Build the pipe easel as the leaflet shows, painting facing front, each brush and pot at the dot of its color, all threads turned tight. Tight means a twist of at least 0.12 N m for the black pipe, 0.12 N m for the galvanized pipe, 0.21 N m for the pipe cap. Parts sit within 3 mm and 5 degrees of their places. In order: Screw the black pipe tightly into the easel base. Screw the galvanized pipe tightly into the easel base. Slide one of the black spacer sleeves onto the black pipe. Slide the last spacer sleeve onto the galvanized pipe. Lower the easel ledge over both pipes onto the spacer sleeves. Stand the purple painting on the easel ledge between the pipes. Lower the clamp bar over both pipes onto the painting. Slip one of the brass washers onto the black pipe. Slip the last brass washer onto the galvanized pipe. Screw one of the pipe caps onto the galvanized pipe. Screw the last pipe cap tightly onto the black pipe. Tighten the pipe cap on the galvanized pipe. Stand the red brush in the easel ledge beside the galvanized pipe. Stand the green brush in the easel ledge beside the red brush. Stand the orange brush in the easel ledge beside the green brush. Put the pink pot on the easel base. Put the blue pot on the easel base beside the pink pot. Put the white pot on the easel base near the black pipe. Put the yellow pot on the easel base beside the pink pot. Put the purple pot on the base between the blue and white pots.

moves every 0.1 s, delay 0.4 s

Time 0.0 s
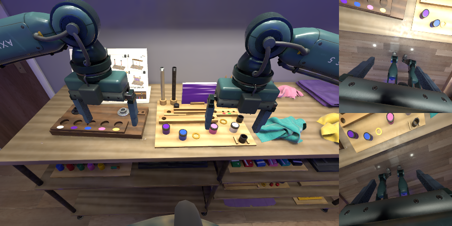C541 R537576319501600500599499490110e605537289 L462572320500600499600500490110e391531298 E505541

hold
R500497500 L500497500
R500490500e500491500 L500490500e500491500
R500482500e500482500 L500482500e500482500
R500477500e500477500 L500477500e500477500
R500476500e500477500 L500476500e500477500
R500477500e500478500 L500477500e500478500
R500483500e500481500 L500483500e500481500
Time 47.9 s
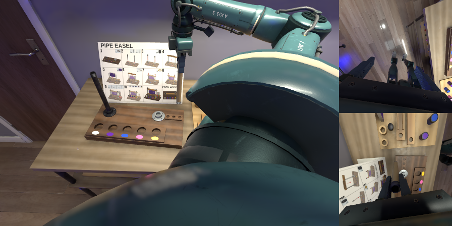C548 R507586379500600500521500402020e573540342 L401569242500600499556500583110e387528170 E444548

R488499494500455500500
R488499494500454500500
R486500494500454500500
R486500493500454500500
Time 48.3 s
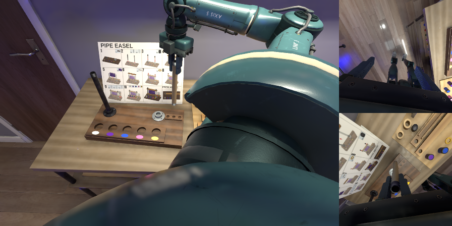C548 R502586377500600500579500439020e571541344 L401569242500600499556500583110e387528170 E444548

R486501493500454500500
R485501493500455500500
R484501493500456500500
R484501493500458500500e489499506
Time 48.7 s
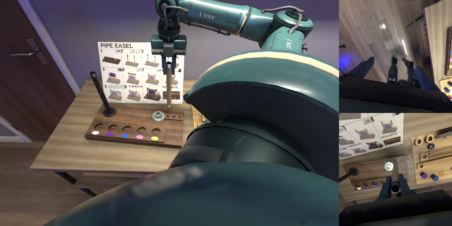C548 R496586374500600500600500505020e567541347 L401569242500600499556500583110e387528170 E444548

R486502493500463500500e490497505 Le501498500
R488503494500470500500
R491504495500482501500
R493505496499492500500
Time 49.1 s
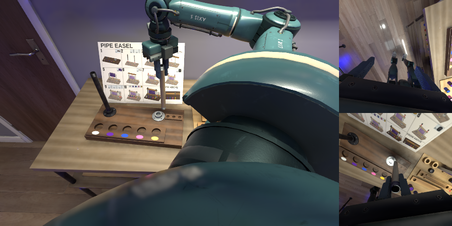C548 R489587371500600500574500567020e562542349 L401569242500600499556500583110e387528170 E444548

R496503498
R499501499500499500500
hold
R501499500
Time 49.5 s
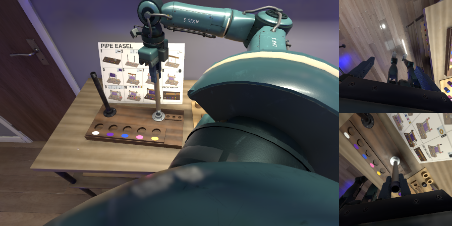C548 R485589368499600500544500590020e559542351 L401569242501600499556500583110e387528170 E444548

hold
hold
hold
R500500500
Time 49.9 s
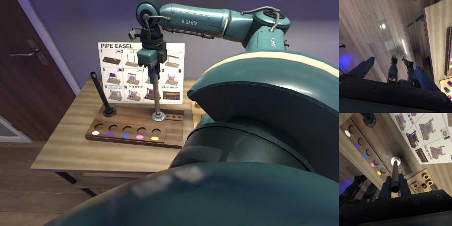C548 R484590368500600500543500590020e558542352 L401569242500600499556500583110e387528170 E444548

R500502500
R500504501
R501505501
R501505500
R500505500
R500505500
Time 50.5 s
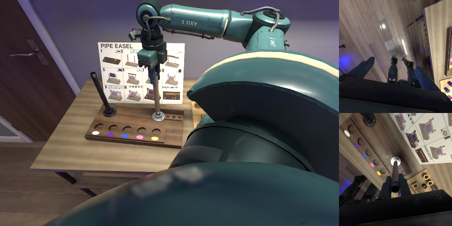C548 R484591368500600500543500590020e558542352 L401569242501600499556500583110e387528170 E444548

R500505500
R500504500
R500504500
R500503500
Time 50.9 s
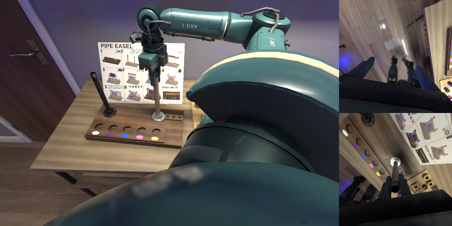C548 R484593368500600500543500590020e558542351 L401569242501600499556500583110e387528170 E444548

hold
hold
R500500500500523500500
R500500500500546500500
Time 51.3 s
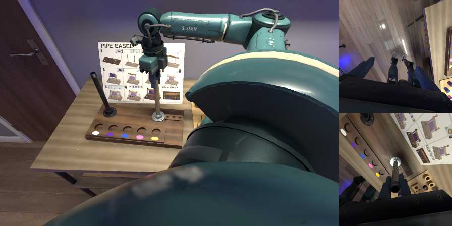C548 R484595368500600500543500590020e558543352 L401569242500600499556500583110e387528170 E444548

R500500500500553500500
R500500500500554500500
R500500500500554500500
R500500500500554500500
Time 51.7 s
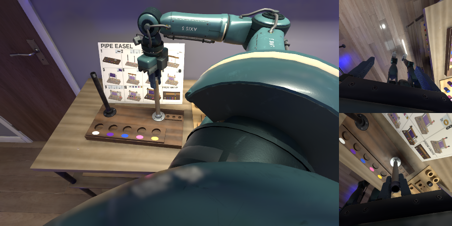C548 R484595368500600500563500578020e558543351 L401569242501600499556500583110e387528170 E444548

R501500500500553500500
R501500500500553500500
R501500500500554500500
R501500500500554500500
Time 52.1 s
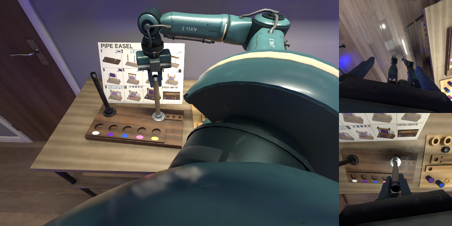C548 R484595368500600501600500506020e558543351 L401569242501600499556500583110e387528170 E444548

R500500500500554500500
R500500500500554500500
R501500500500553500500
R500500499500554500500e500496500 Le501500500
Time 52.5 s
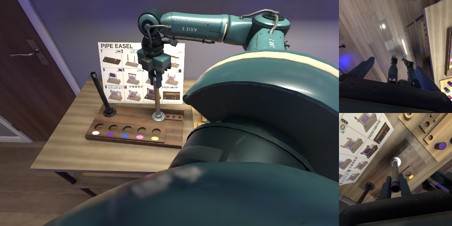C548 R484596368500600501573500432020e559543351 L401569242501600499556500583110e387528170 E444548

R500500499500555500500
R500500500499555500500
R500500499499553500500
R500500499500554500500
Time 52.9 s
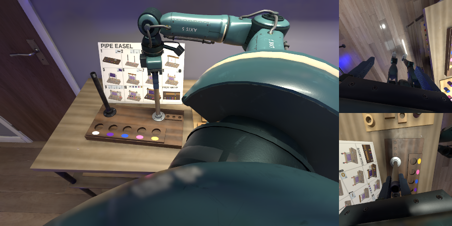C548 R484596368500600500500500400020e559544351 L401569242501600499556500583110e387528170 E444548

R500500499499554500500
R500500499499554500500
R500500499500554500500
R500500500499554500500
